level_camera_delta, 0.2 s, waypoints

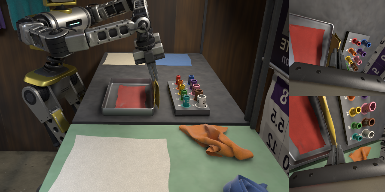R 45 372 976, 26 96 0, 96 -26 2, 2. L 42 373 1158, 26 97 0, 97 -26 1, 2. Base. Camera 507, 1 42 91, 100 -1 0

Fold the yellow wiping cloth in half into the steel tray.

R482507500500500499501 L482506500500500499501 B500500500
